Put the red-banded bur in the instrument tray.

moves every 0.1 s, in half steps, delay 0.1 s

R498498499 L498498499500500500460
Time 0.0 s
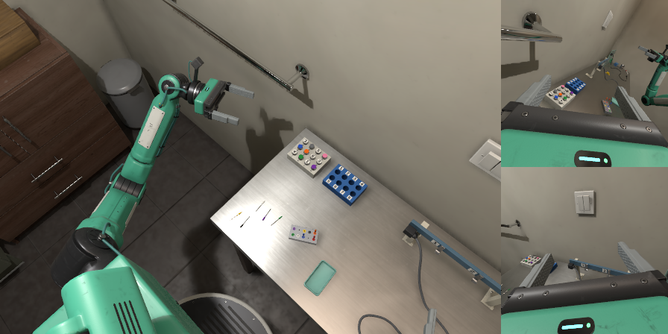C562 R583688268534507594594489467110e547768181 L479712408594507466469474409110e380767371

L505502487499498502460
L513506468500494504460
L521510450500490509500
R498498496 L528514438500484512460
L535518430500478516460e481510485
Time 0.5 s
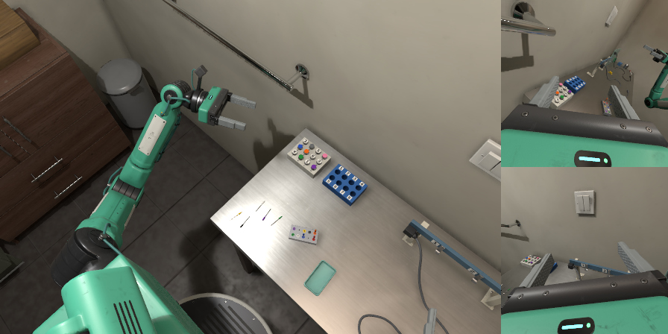C562 R583687268534507594594489467110e547768181 L484715399595513473477472407067e376769369

L539522423498474520460e485506489
L537522422498472524469e494498499
L534522423498472524500e509496508
L533520429498470524500e528496511
L531520433498470524500e550498512
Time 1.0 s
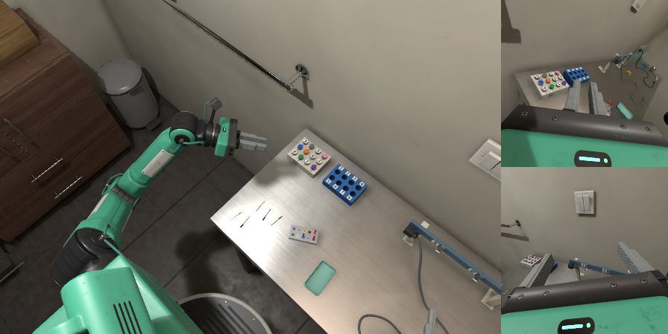C562 R583688268534507594594489467110e547768181 L493720380595530494504469405015e375769368

L529518436498470524500
L527520437498470524500
L526518439498470524500
R498498499 L526518439498470524500
L527516437498470524500e613478511
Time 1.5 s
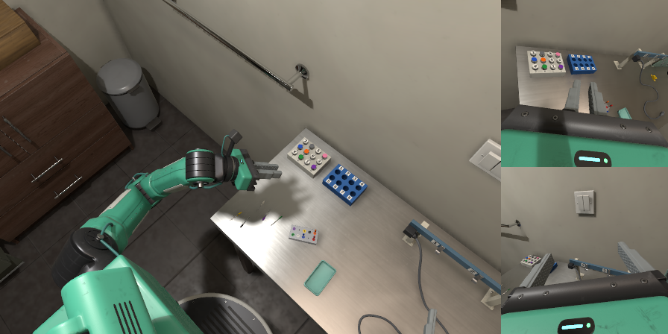C562 R583688268534507594594489467110e547768181 L501726363584550519537472412015e393769371

L526516434497470526500e611456524
L524518433497470526500e609438527
L525520431498470524500e611434519
L526522434499472522500e600412527
L526520439498476520500e583368549
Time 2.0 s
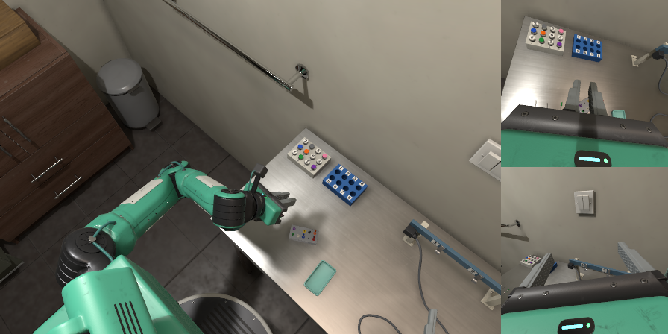C562 R583688268534507594594489467110e547768181 L508731345563567539565481427015e423757375

L522522446498480520500e571340554
L522530446496478519500e577350526
L531542437495476520500e592376492
L534550444496480519500e583410476
L529552461498486512500e554446478
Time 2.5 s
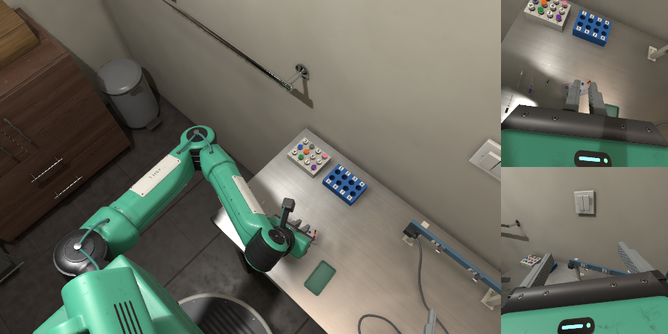C562 R583688268534507594594489467110e547768181 L516740330541576550582494443015e446722381

L520548481496492507500e527464490
L514540496e510468499
L507524504e501480503
Le499490502
L498500499
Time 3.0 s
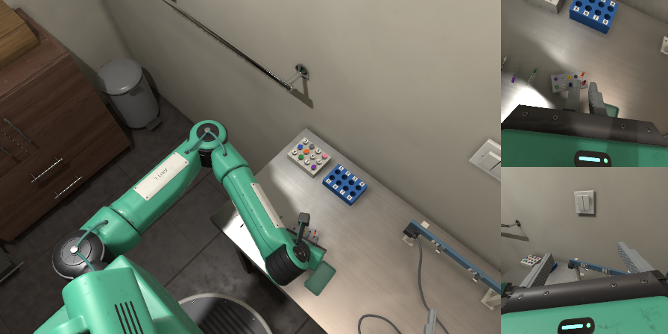C562 R583688268534507594594489467110e547768181 L521750327535579551585497447015e454711378

hold
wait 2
L496498500
L494498499
hold
hold
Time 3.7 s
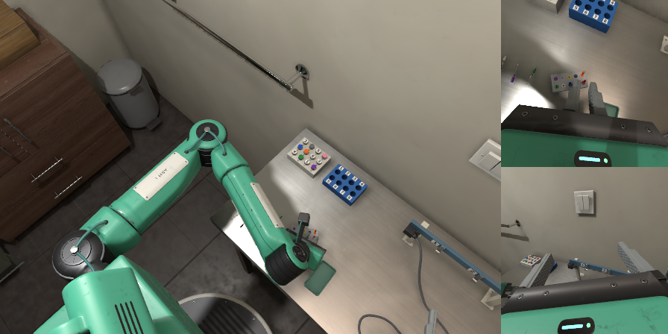C562 R583688268534507594594489467110e547768181 L521750327535579551585497447015e454710378

L507510508e498488503
L514524515e501472503
L512534516e501470503
L507538511e502476501
L502532505e504488498
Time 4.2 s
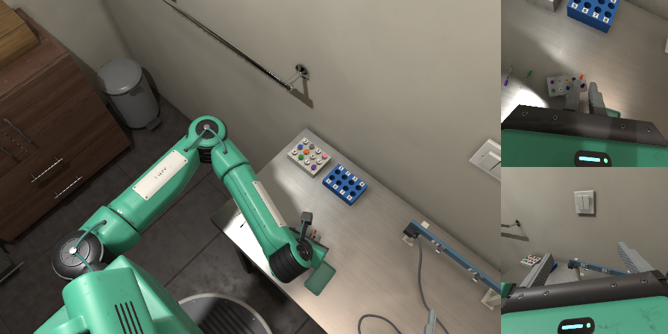C562 R583688268534507594594489467110e547768181 L523755329535579551585497447015e454706379

L499522502e501506498
L498510499e501508498
hold
hold
hold
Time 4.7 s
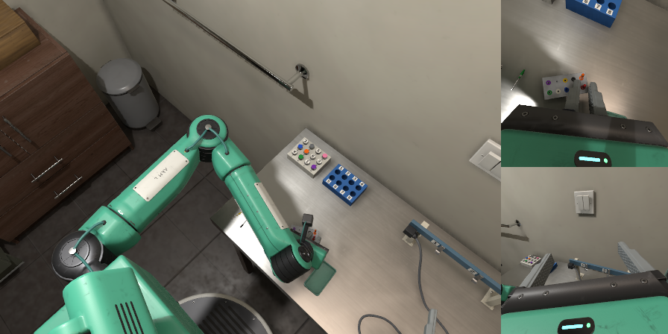C562 R583688268534507594594489467110e547768181 L524761330535579551585497447015e454705379

L497500501500500500485
hold
hold
hold
hold
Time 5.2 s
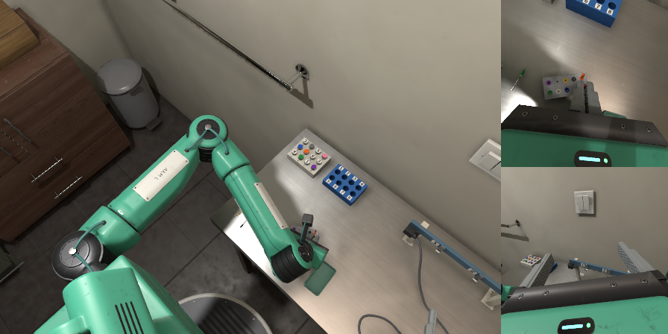C562 R583688268534507594594489467110e547768181 L524761330535579551585497447004e454705379

hold
L498492499
L498484499
L498474499
L497470501
L497470501
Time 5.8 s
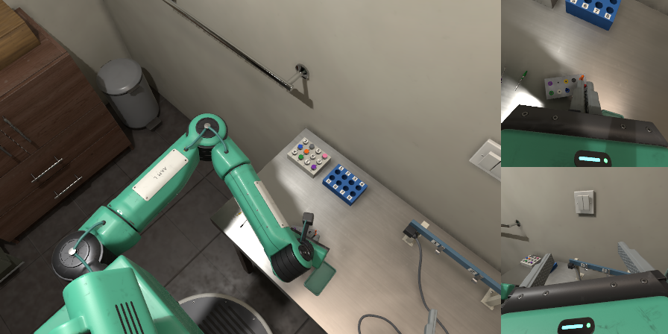C562 R583688268534507594594489467110e547768181 L524756330535579551585497447004e454703379

L497474501
hold
L497494501
hold
hold
L498492483497500501509e511480493
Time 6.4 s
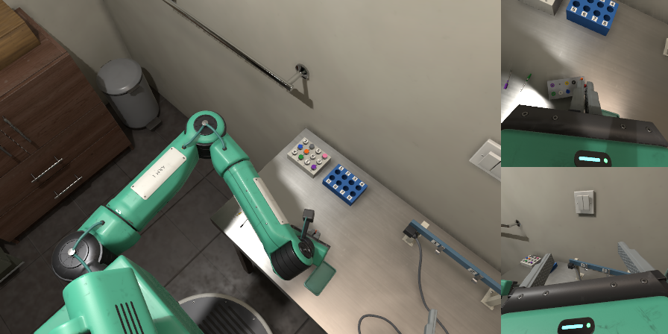C562 R583688268534507594594489467110e547768181 L524753330535579551585497447004e454701379

L497486464496500502500e525460480
L498488443494500506500e538472469
Re500502500 L498500430491500508500e542478462
L500504419487500511500e549478454
Re504502500 L499506412486500513500e547494453
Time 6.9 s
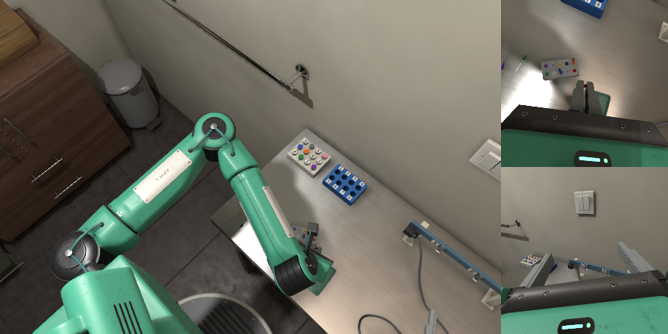C562 R583688268534507594594489467110e547768181 L524752317531583546585498447005e461695373

L497504416487500511500e543512457
Re506504501 L497512429489502507500e534502460
L498516451493500505500e526480466
Re506504501 L496526470495500504500e516494479
L496514486
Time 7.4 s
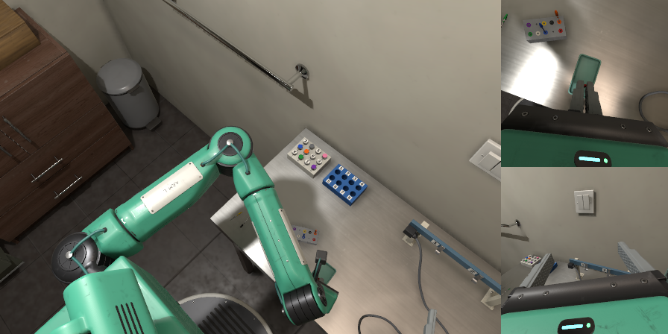C562 R583688268534507594594489467110e548768181 L524756299524589538585500447005e471693362

L496504495
hold
hold
hold
hold
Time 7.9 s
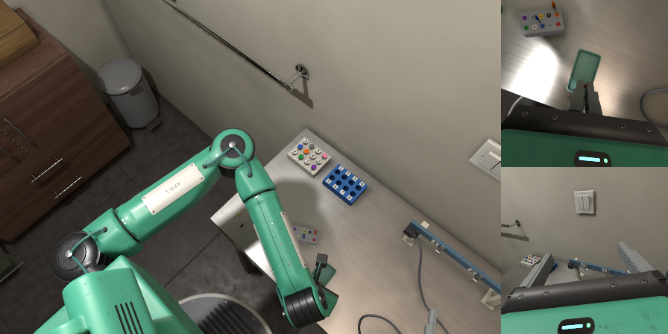C562 R583688268534507594594489467110e547768181 L524757298523590537585500447005e472693360

L498508503
L501518507
L506518513
L511512520
L512508523
L510510524
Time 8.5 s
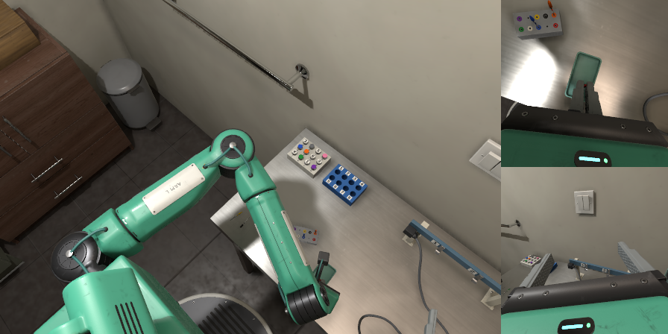C562 R583688268534507594594489467110e547768181 L526761300523590537585501447005e472695361

L510514522498500499509
L510516519
L507516516
L505514512
L502508505
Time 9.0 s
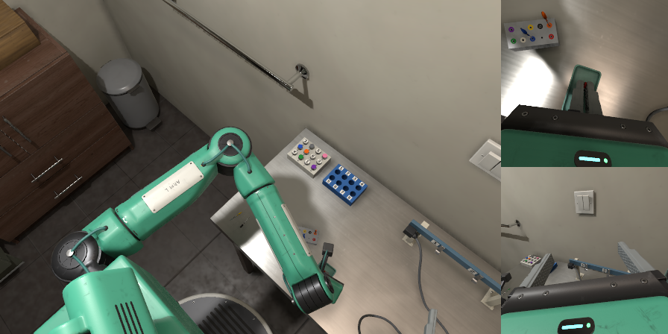C562 R583688268534507594594489467110e547768181 L529765306523590537585500447005e470697364

hold
L497498501
hold
L497498501500500500515
L498498499500500500506
hold
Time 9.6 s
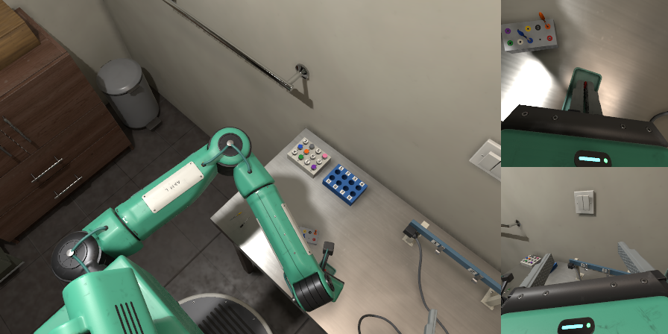C562 R583688268534507594594489467110e547768181 L529766307523590537585500447016e470698364

hold
L497496501
L497482501501502498500
L497464501503504499500
L496448500504508498500
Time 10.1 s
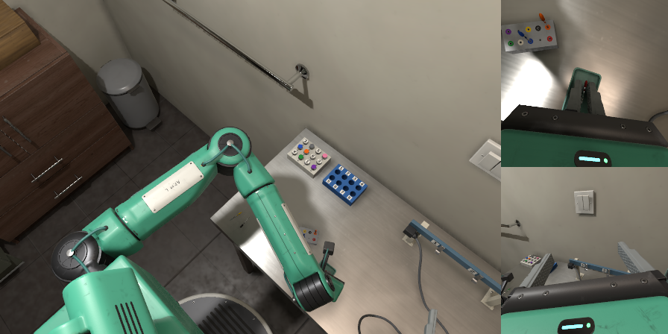C562 R583688268534507594594489467110e547768181 L530765307524590537584500446011e469697364

L493436496505512496500
L480428491506518494500
L468426484508522493500
L458430481508522493500e485446506
L456440480507520495500
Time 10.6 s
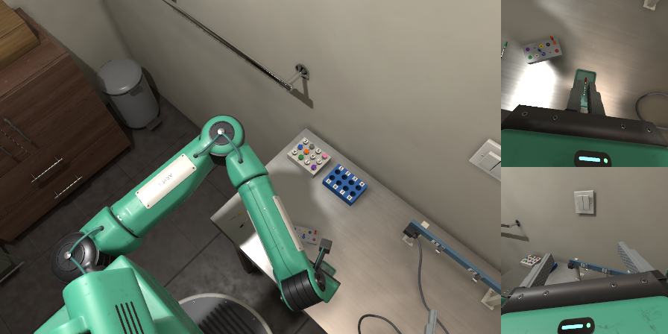C562 R583688268534507594594489467110e547768181 L526748305532587538576500435011e467686366

L460450482505516496500
L467462486504510498500
L480478491
hold
L497498498500500500500
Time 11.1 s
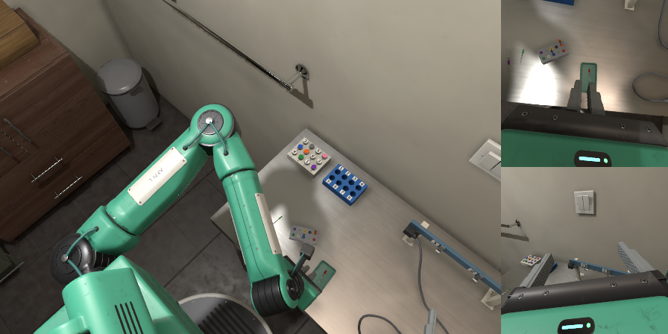C562 R583688268534507594594489467110e547768181 L517737300540584537568500427011e464677367

hold
hold
L497500501
hold
hold
hold
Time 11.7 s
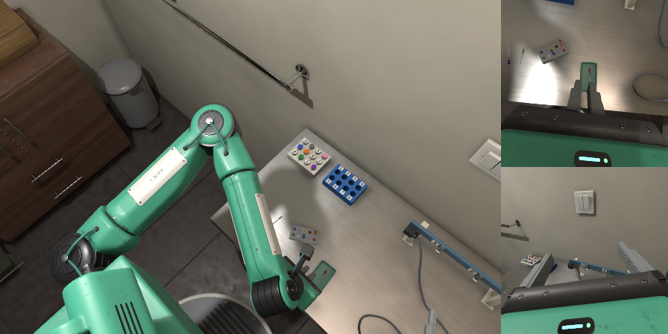C562 R583688268534507594594489467110e547768181 L517737300540584537568500427011e464677367

hold
hold
hold
hold
hold
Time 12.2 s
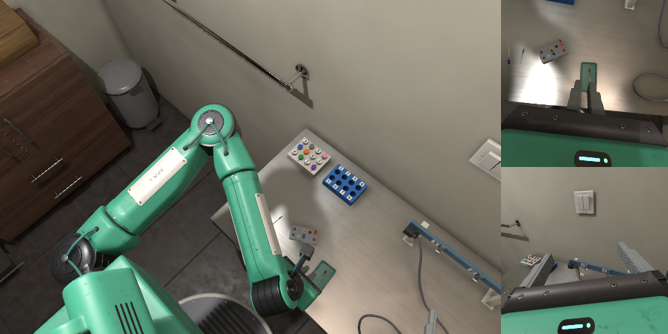C562 R583688268534507594594489467110e547768181 L517737300540584537568500427011e464677367

hold
hold
hold
hold
hold
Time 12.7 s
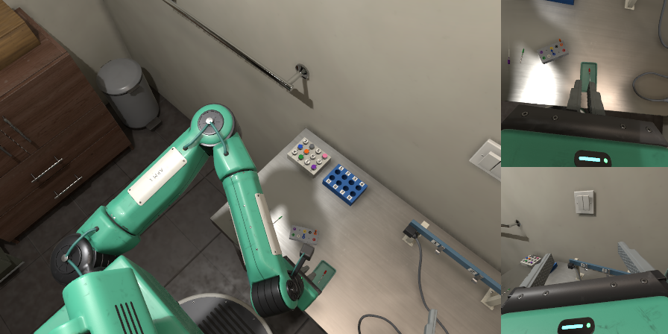C562 R583688268534507594594489467110e547768181 L517737300540584537568500427011e464677367

done
